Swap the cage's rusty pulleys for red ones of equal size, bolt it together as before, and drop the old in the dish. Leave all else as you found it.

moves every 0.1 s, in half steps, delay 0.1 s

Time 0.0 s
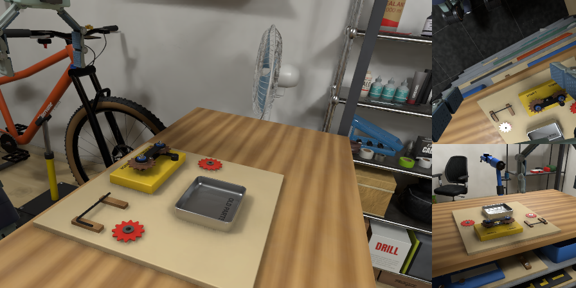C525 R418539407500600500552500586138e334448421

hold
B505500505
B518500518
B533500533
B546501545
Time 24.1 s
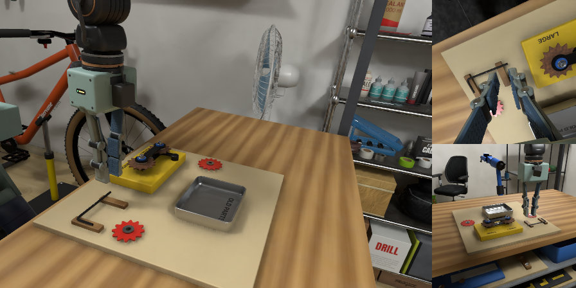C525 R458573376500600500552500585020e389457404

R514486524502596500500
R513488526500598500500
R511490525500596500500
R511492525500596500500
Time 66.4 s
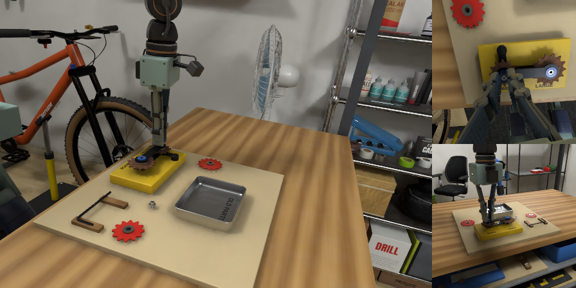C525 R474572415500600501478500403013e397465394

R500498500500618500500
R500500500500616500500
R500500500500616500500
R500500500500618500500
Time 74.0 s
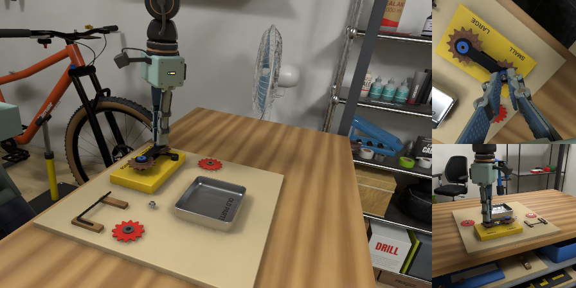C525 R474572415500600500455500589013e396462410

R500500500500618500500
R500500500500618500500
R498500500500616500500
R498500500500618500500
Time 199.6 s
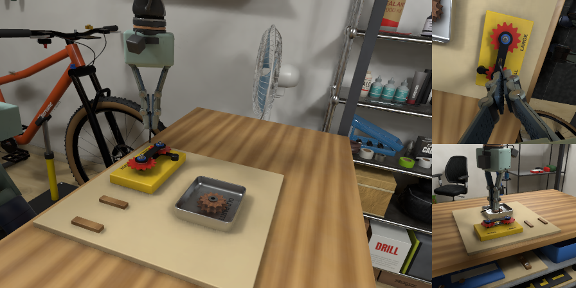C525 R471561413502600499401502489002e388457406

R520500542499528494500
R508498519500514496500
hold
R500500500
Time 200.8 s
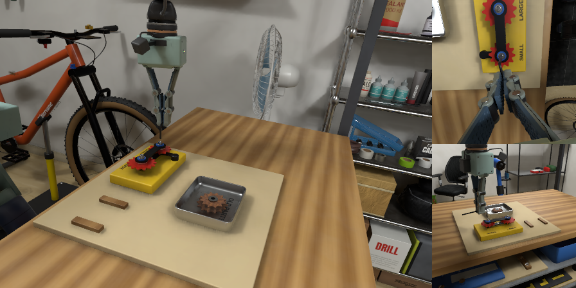C525 R475564422504600497401505512002e392459411

R500508500
R500506500
R500506500
hold
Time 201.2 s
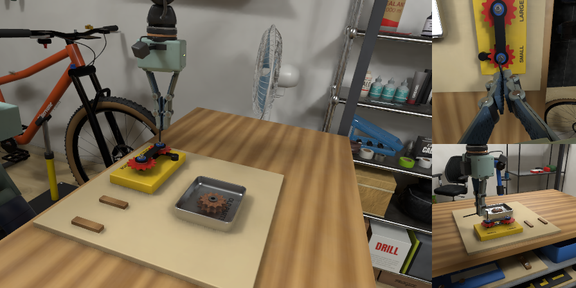C525 R475566422504600497401504511002e393459411

hold
R504502498498518500500
R508502499498536500500
R508500497500540502500
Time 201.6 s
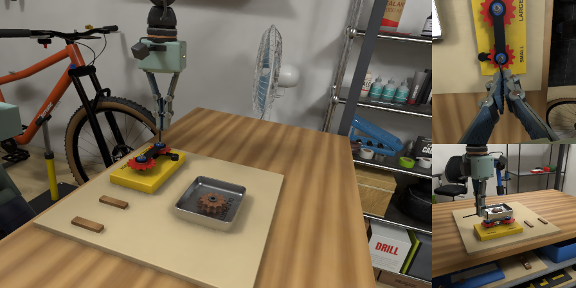C525 R475566422504600497401505517002e393460411

R508500497500538500500
R508500497500538500500
R509500495498536500500
R507500495498536500500
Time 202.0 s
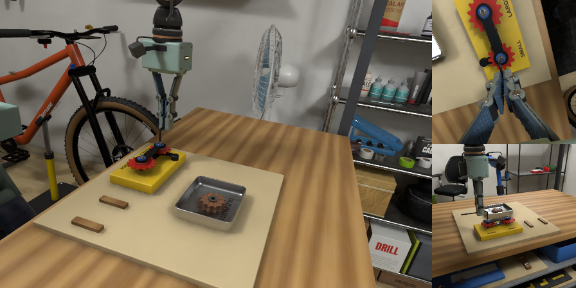C525 R477566421502600496410504543002e396461413

R507500495498532498500
R504500496498528498500
R504500496498524500500
hold
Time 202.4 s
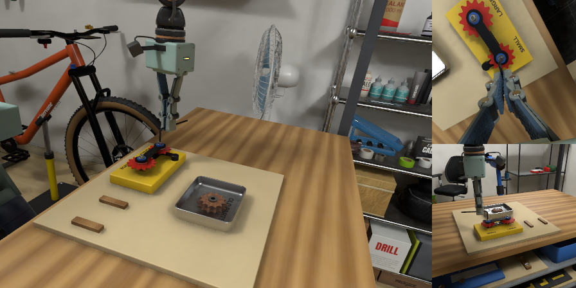C525 R478566420502600495422504562002e397462414

R502500498500508500500
hold
hold
R498500502498488500500
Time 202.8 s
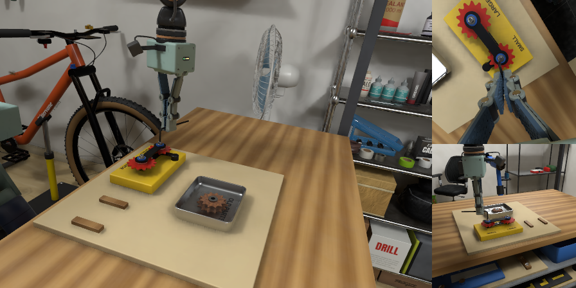C525 R479566420501600495424504565002e397462414

R494498503500470500500
R494488499504478502500
R497480494508492503500
R492484477506496501500
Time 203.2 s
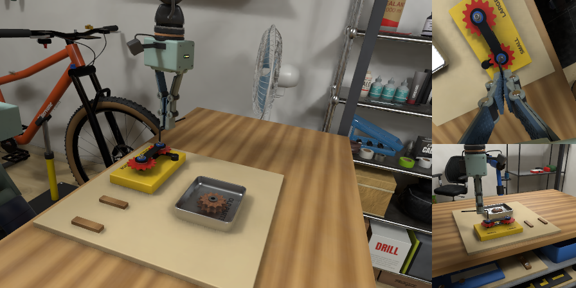C525 R478563420501600498416502554002e396461412

R484492458502494498500
R477498433500492496500
R471500413497490494500
R466500400497488494500
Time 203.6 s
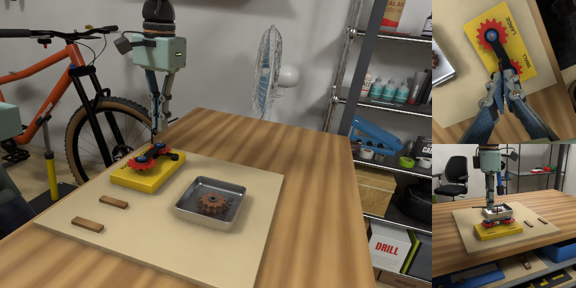C525 R473563406504600499413505549002e389457407

R464500398497488494500
R464502400495490493500
R466504400495490493500
R468518404495490493500
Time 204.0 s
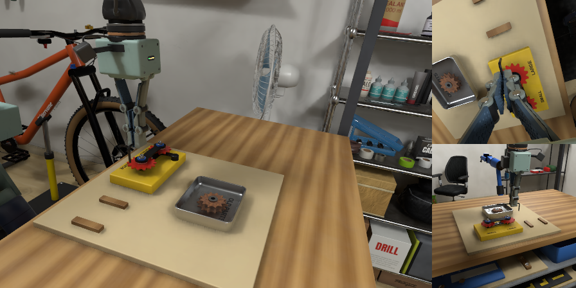C525 R466563383510599496409511541002e381454402

R469536408497490494500
R472546417497492494500
R475546429494492495500
R481536450496494498500
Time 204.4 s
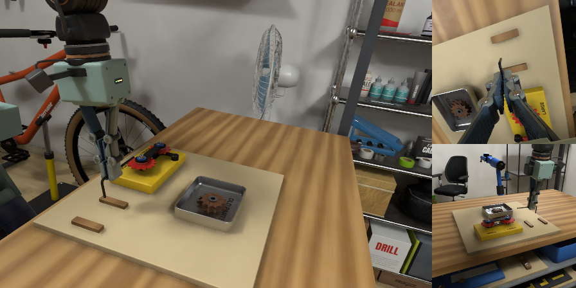C525 R460572365515599495407516534002e380455395

R487522467498496498500
R494510483
R498504496498500500500
hold
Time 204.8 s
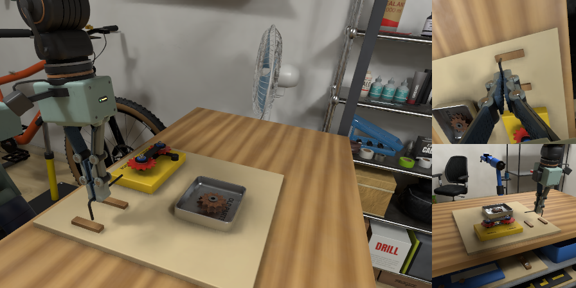C525 R458575360516598495407517532002e381455393

hold
R500510500
R500520502
R496520504502500502500
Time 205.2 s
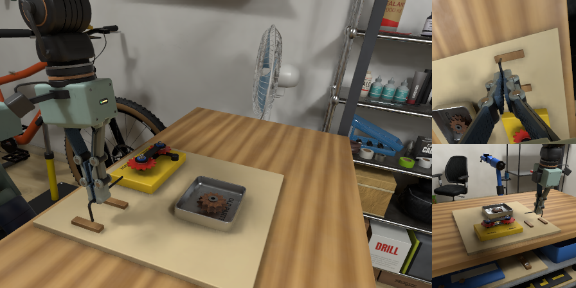C525 R458577361516599494407517532002e381456393

R492512503502500504500
R485510505501500506500
R483512504503500508500
R481516504505502511500
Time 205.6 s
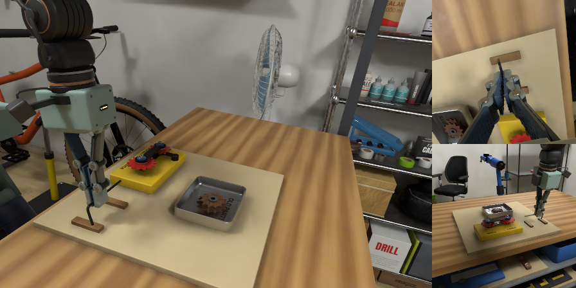C525 R456579361514599494406515532002e382456393

R481518504507502511500
R485520505505500511500
R490522503503500508500
R494522501503500508500
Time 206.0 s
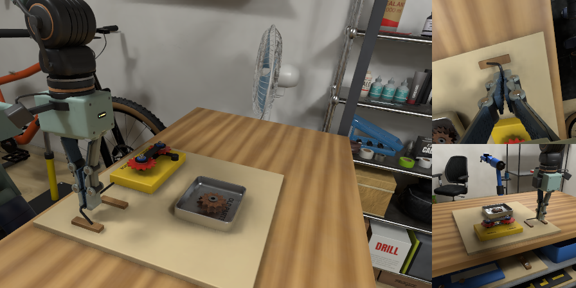C525 R453582363506600497406507533002e385458391

R494516501503500508500
R494518499503500506500
R496518500503500506500
R498514500
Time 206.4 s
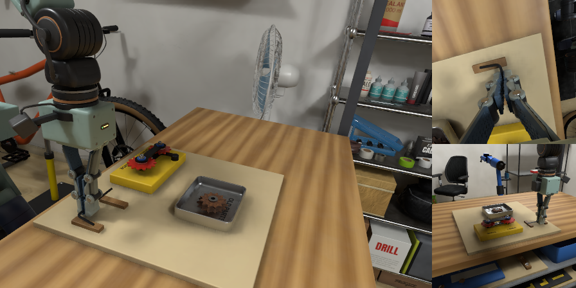C525 R452585363502600499405502532003e387459390

hold
hold
hold
R500500500500502500510
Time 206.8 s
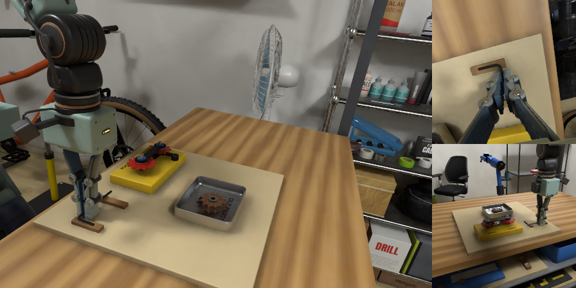C525 R452586363500600500405501532003e389461389

R500498500500502500508
hold
R498498500
R500486500
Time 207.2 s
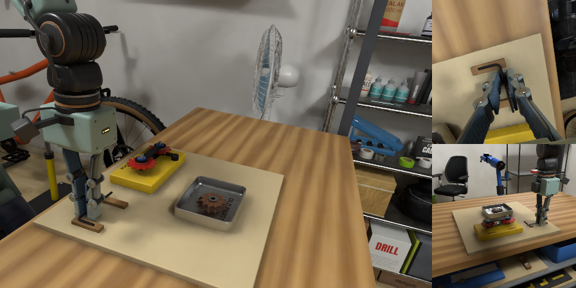C525 R452586363500600500406501533014e389460390

R500466500
R491444505
R481428510500500502540
R466418517500500502540
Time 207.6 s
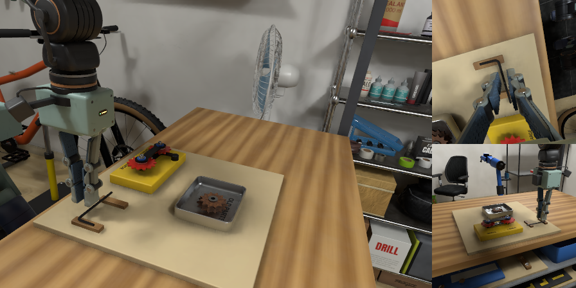C525 R450577363500600499406501533014e385458392

R458418520502498500540
R456422522502498500540
R462434520500500500540
R474454515500500502530
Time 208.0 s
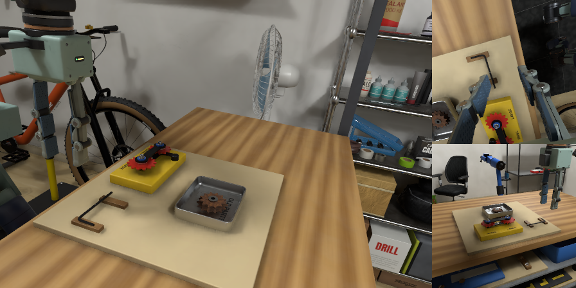C525 R441558368501600499405501533065e368450401

R483470508
R494486503
hold
hold
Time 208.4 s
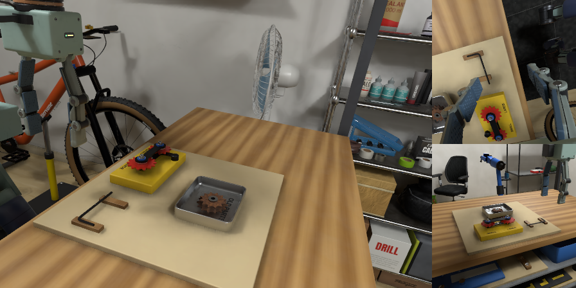C525 R438553369500600499405500533081e365449403

hold
hold
hold
hold
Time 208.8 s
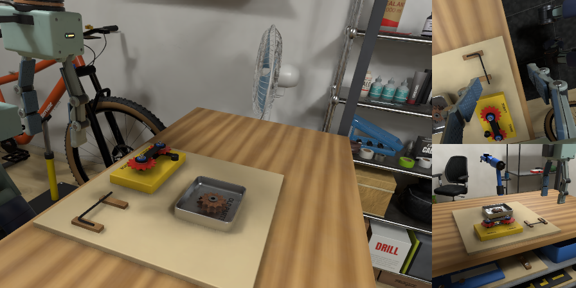C525 R438554369500600500405500533081e365449403

hold
hold
hold
hold
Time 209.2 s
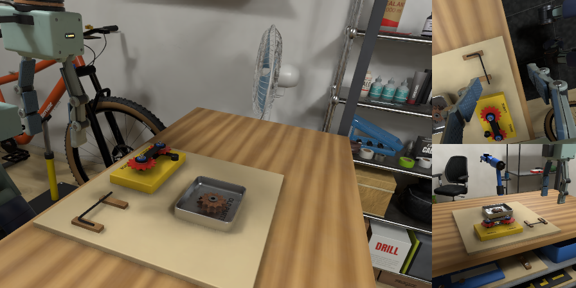C525 R438554369500600500405500533081e365449403

done
